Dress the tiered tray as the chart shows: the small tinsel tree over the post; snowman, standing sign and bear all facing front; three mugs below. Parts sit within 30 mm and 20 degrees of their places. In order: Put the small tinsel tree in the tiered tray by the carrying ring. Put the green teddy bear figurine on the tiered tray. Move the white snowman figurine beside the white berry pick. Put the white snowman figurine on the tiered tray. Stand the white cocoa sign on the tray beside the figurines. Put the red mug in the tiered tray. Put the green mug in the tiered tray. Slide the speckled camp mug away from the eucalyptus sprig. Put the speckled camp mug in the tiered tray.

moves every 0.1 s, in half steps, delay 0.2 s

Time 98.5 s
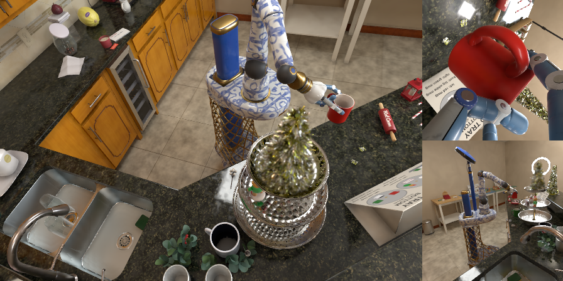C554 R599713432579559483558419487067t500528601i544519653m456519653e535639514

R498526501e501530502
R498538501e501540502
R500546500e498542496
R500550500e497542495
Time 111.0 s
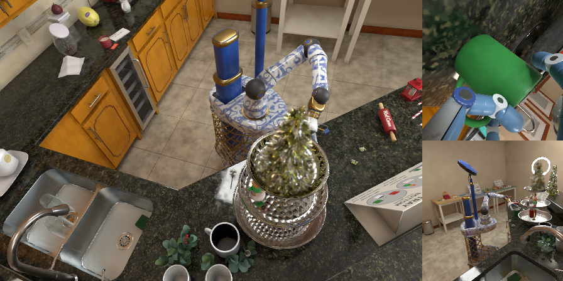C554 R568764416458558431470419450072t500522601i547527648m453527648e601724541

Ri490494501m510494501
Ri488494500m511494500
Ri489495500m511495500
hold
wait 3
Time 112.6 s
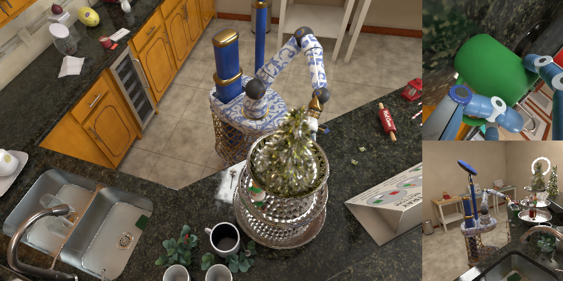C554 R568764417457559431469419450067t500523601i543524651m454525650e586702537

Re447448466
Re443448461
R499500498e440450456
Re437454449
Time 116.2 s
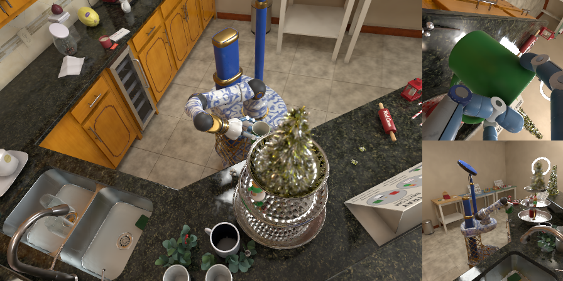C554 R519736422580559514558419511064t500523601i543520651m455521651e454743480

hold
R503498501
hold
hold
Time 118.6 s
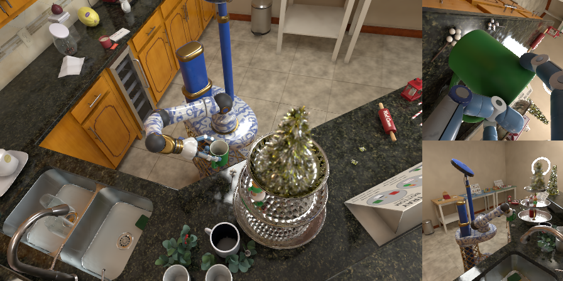C554 R470736399580559515558419511064t500523601i543520651m455520651e404742456

B491465500
B492468500
B493472500
B494477500
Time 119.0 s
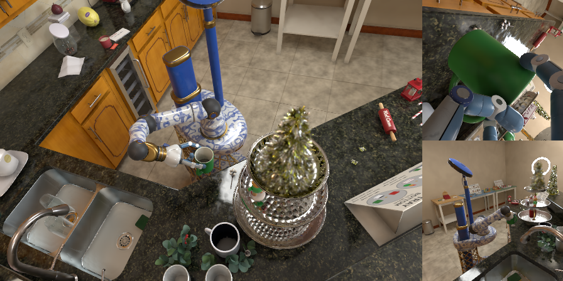C554 R455736392580559515558419511064t500523601i543520651m455520651e390742449

B495482500
B496486500
B497491500
hold
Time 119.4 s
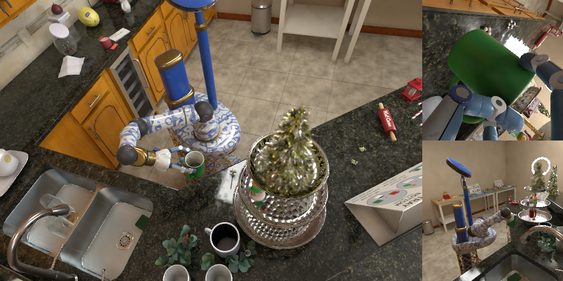C554 R447736388580559515558419511064t500523601i543520651m455520651e382742446

hold
hold
hold
hold
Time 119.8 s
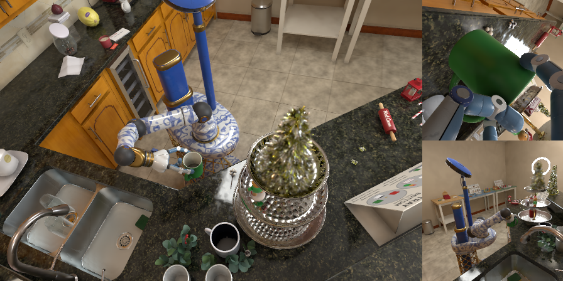C554 R446736388580559515558419511064t500523601i543520651m455520651e381742446

hold
R500494500
R500486500e500486500
R500472500e500472500
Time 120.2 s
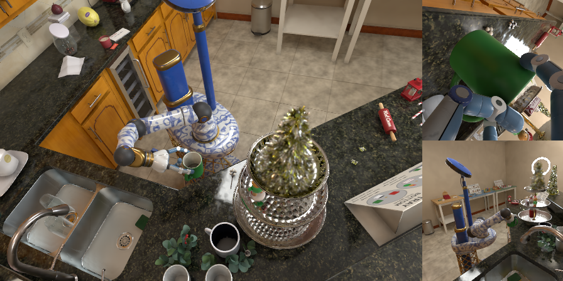C554 R446735388580559515558419511064t500523601i543520651m455520651e381742446

R500460500e500462500
R500448500e502454499
R500446500e502450499
R500454500e500456500
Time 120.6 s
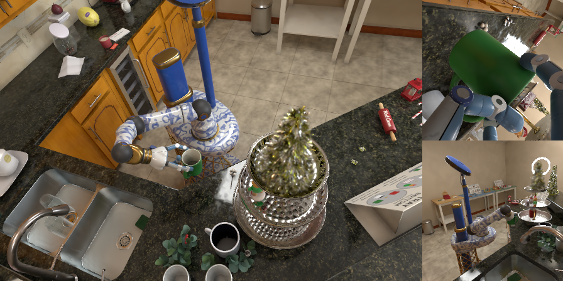C554 R446727388580559515558419511064t500523601i543520651m455520651e381734445

R500456500e500458500
R498456501e500460500
R498458501e500460500
R500460500e500460500
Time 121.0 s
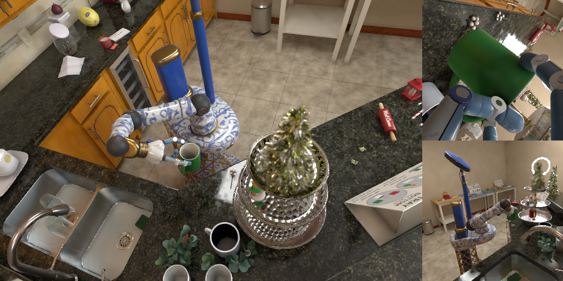C554 R446717388580559515558419511064t500523601i543520651m455520651e381724445

R500460500e500462500
R500460500e500462500
R500462500e500462500
R500464500e500464500
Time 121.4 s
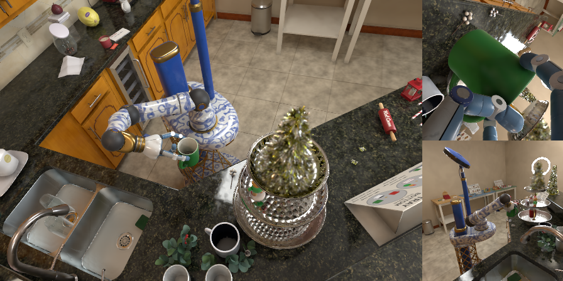C554 R446709388580559515558419511064t500523601i543520651m455520651e381716445

R500472500e498470501
R500486500e496482502
Re497498499
hold
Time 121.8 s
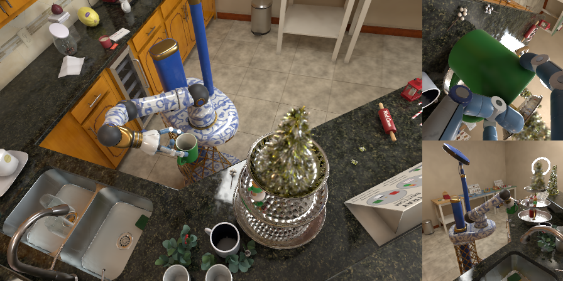C554 R446703388580559515558419511064t500523601i543520651m455520651e381709446

hold
hold
R511506490
R522518476
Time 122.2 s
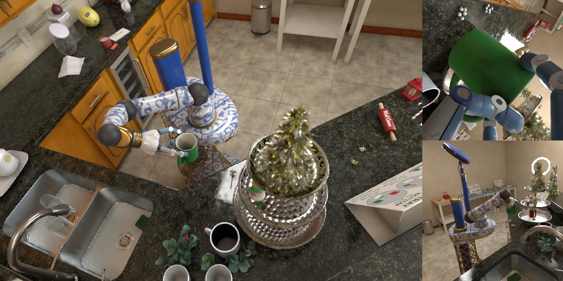C554 R446703388580559515558419511064t500523601i543520651m455520651e381710445

R529534455
R533546437
R538554423
R542560417
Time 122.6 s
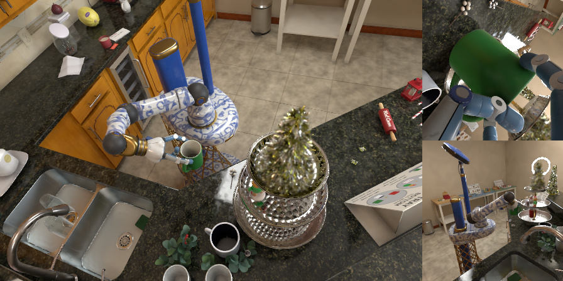C554 R452711379580559515558419511064t500523601i543520651m455520651e384712438

R543564414
R541562415500502500500e547524437
R535556422e549524440
R532548433e544518454
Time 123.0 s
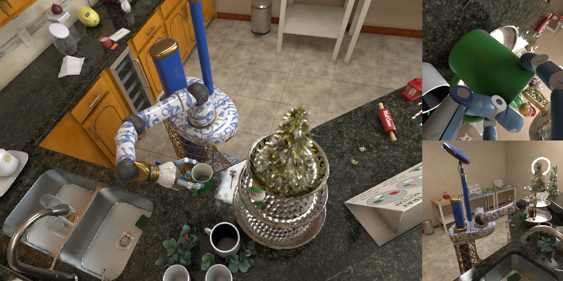C554 R461724360580558516557419511064t500523601i543520651m455520651e393717424

R524534453e533508468
R514520471e522504480
R506508486e512502488
Re503502496
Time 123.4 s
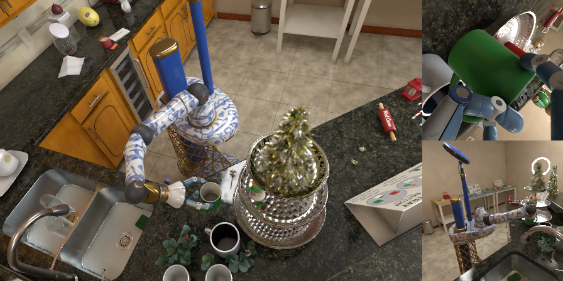C554 R466732349580558515557419510064t500523601i543520651m455520651e401719415

R500498500
hold
hold
hold
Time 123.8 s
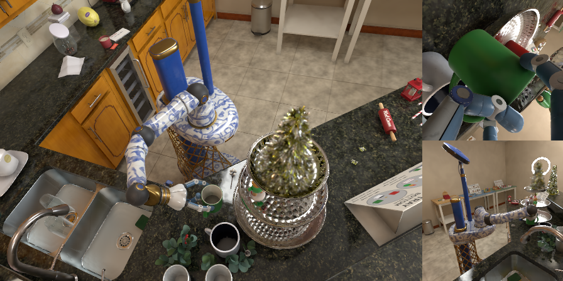C554 R466733348580559515558419511064t500523601i543520651m455520651e402720415

R498498501
R497498499
hold
hold
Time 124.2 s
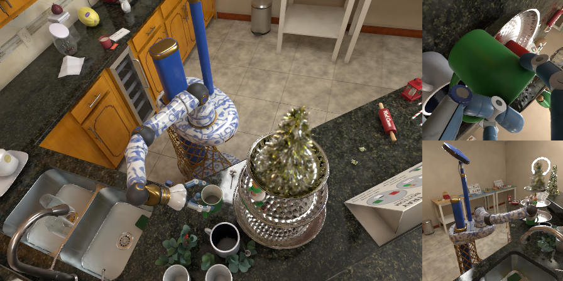C554 R466733348580559515558419511064t500523601i543520651m455520651e402720415

hold
R510488497
R523482493
R542490486497498499500
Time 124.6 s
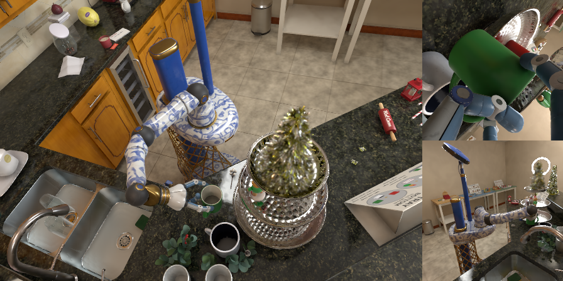C554 R467732348580559515558419511064t500523601i543520651m455520651e402719415

R557504481
R563514478
R560516482
R558512487
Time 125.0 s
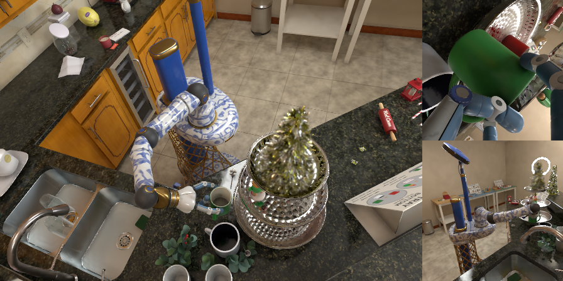C554 R478733344580559515557419512064t500523601i543520651m455520651e409718410

R560508491
R563504491e530506483
R561504492e532506480
R555508493e528504484
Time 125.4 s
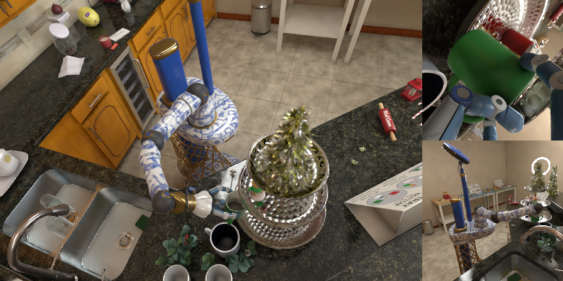C554 R492735341580559515557419512064t500523601i543520651m455520651e416719405

R550514498e522510487
R546520502
R540526505
R538528506
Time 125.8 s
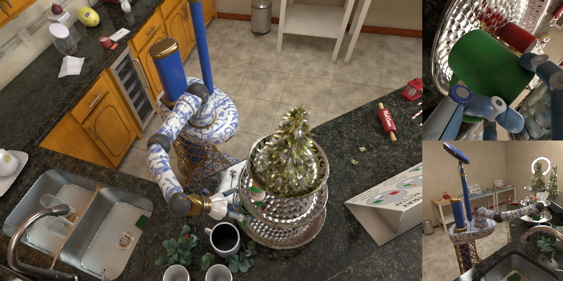C554 R503739340580559515557419512064t500523601i543520651m455520651e421721403

R534528506
R524528504
R513530503
R503530501
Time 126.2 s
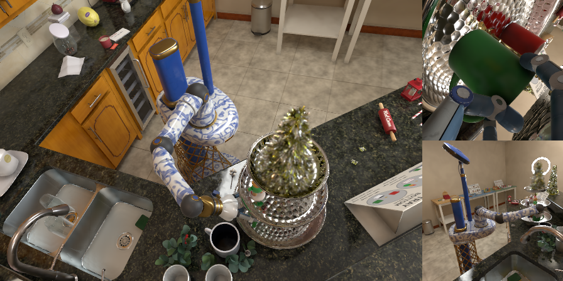C554 R510745341580559515557419512064t500523601i543520651m455520651e423724402

R498528501
R494522501
R490516498
hold
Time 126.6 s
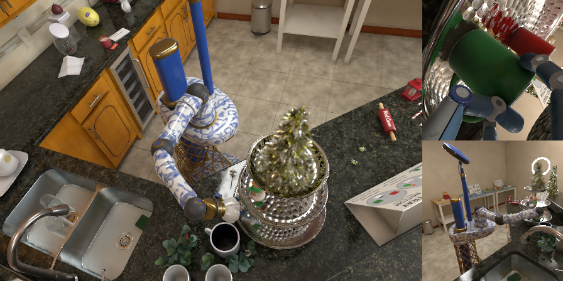C554 R511752341580558515557419512064t500523601i543520651m455521651e422727402

hold
R500502500
hold
Ri510506500m490506500
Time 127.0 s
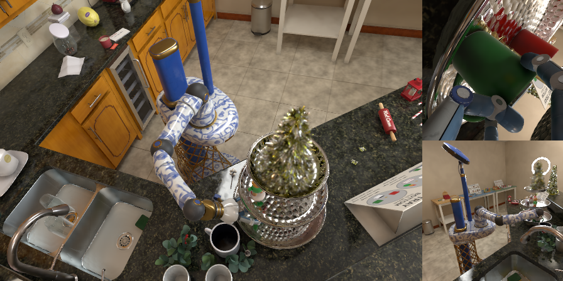C554 R510752341580558515557419512064t500523601i543520651m456523651e422728402

Ri515509498m485508498
Ri515508498m484508498
Ri515509497m485509497
Ri509508497m493506498
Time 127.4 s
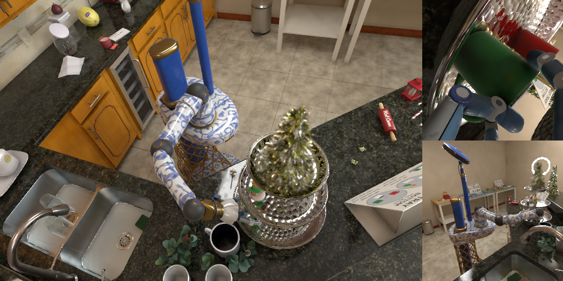C554 R510753341580558515557419512082t500523601i555527650m444529650e422728402

R500500500i504506498m498504498
hold
Ri499501499
Ri499501499
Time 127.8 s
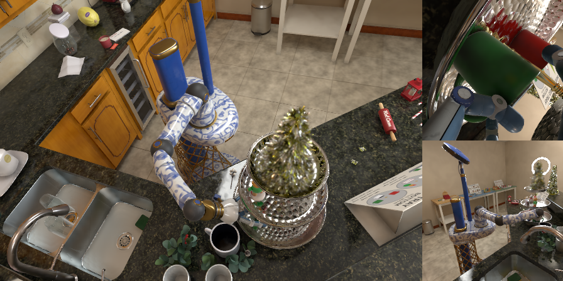C554 R510753341580558515557419512094t500523601i562535647m438535647e422728402

hold
hold
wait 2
R486486498
R469474495
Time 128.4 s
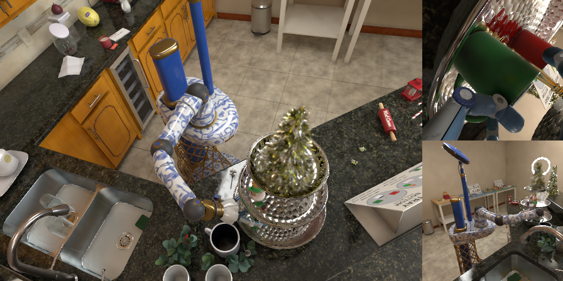C554 R510753341580558515557419512094t500523601i561535647m438535647e422728402

R453466494
R440462496
R426464503e470488515
R419474508501504502500e455496527
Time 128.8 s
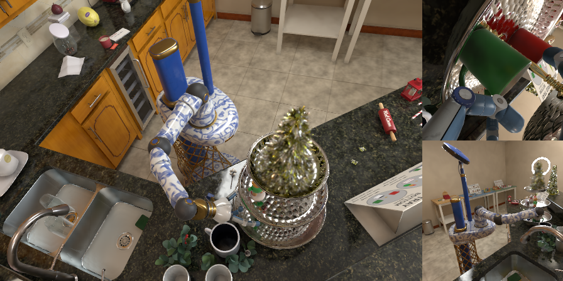C554 R500746340580558514557419512094t500523601i561535647m438535647e418724404

R430488508499522503500
R449500505500540504500
R462508505502552504500
R470512502502560504500
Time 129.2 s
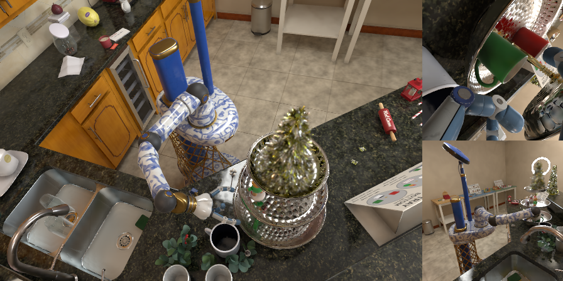C554 R485743341580560501560420502094t500523601i561536647m438535647e404723413

R471514501502562504500e433472573
R474514502502562504500e449454568
R475514499502562504500
R475514499502564504500
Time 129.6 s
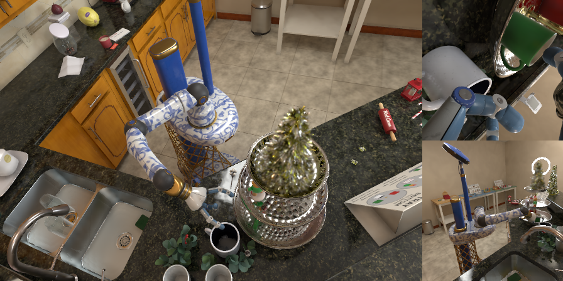C554 R479746340571563467557422474094t500522601i561536647m438535647e390716428

R476514501502562504500
R478512500501558502500e562336536
R481510498501550502500e592344524
R487506500501538502500
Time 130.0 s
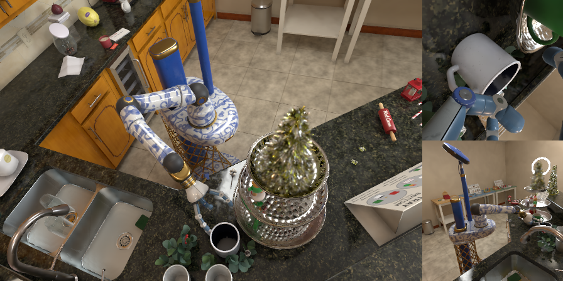C554 R472750339547565440540424449094t500523601i561536647m438535647e395687438

R489504501503528501500
R493502499503520501500e515488499
R496500497500510500500
hold
